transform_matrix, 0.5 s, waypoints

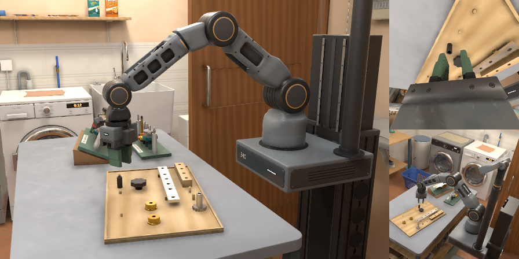R 595 -10 85, -1 0 -100, -83 -56 1, 27. Base. Camera 804 1060 439, -36 -90 -24, -93 38 0
matrix: 0.563 -0.827 -0.006 0.595 -0.827 -0.563 -0.001 -0.010 -0.003 0.005 -1.000 0.085; gripper: 0.027
base: 0.000 0.000 0.000

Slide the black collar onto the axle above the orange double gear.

matrix: 0.568 -0.823 0.001 0.602 -0.823 -0.568 0.001 0.002 0.000 -0.001 -1.000 0.065
